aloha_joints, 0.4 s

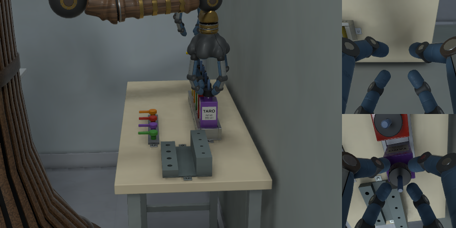R joints -13 14 3 80 2 -93 65, 637 -124 167, 1 6 -100, 57 -82 -4, 44, tips 0 -32 179, 32 0 179, 0 32 179, -32 0 179. L joints 26 15 -10 90 3 -105 -61, 619 413 247, -1 0 -100, -70 71 0, 50, tips 0 35 178, 35 0 178, 0 -35 178, -35 1 178. Torso joints 713. Base. Camera 458 -1734 656, 3 94 -34, 100 -4 -1
[0.449, 0.256, -0.174, 1.572, 0.045, -1.828, -1.059, 0.25, 0.000, 0.035, 0.178, 0.035, 0.000, 0.178, 0.000, -0.035, 0.178, -0.035, 0.001, 0.178, -0.226, 0.236, 0.058, 1.399, 0.040, -1.617, 1.141, 0.23, 0.000, -0.032, 0.179, 0.032, 0.000, 0.179, 0.000, 0.032, 0.179, -0.032, 0.000, 0.179, 0.713, 0.000, 0.000, 0.000]

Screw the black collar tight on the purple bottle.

[0.449, 0.256, -0.174, 1.572, 0.045, -1.828, -1.059, 0.26, 0.000, 0.035, 0.179, 0.036, 0.000, 0.178, 0.000, -0.035, 0.178, -0.035, 0.000, 0.178, -0.149, 0.241, -0.037, 1.395, 0.065, -1.623, 0.378, 0.23, 0.000, -0.032, 0.179, 0.033, 0.000, 0.178, 0.000, 0.032, 0.179, -0.032, 0.000, 0.179, 0.713, 0.000, 0.000, 0.000]
